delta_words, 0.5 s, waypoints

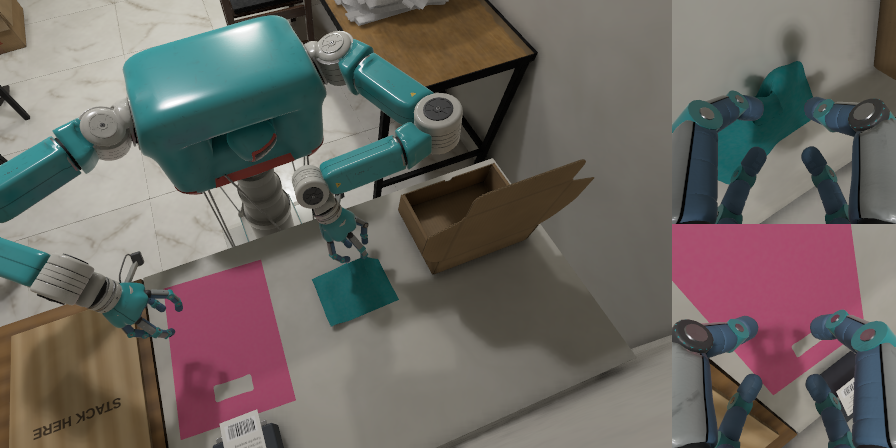R -373 796 225, 42 90 -6, 54 -31 -78, 54, tips 0 -33 123, 34 0 123, 0 34 123, -34 0 124. L 17 859 406, 43 87 -25, 71 -16 68, 44, tips 0 28 123, 28 0 123, 0 -29 123, -29 0 123. Base. Camera 944, -3 88 48, 100 3 0

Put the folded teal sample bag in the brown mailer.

R right 1 up 1 tipaway 0 open 1t500500500i500500500m500500500r500500500 L up 8 away 1 tipaway 3 close 1t500500500i500500500m500500500r500500500 B500500500
